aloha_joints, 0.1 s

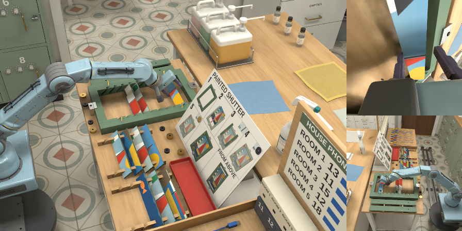R joints 8 46 12 59 -24 44 -96, 817 -34 862, 61 -1 -79, 79 -2 61, 57. Torso joints 290. Base. Camera 329 -1312 1968, 28 69 -67, 93 -36 2
[0.144, 0.801, 0.207, 1.032, -0.413, 0.774, -1.670, 0.79, 0.290, 0.000, 0.000, 0.000]

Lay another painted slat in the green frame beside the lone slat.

[0.133, 0.825, 0.199, 0.956, -0.449, 0.977, -1.752, 0.79, 0.290, 0.000, 0.000, 0.000]
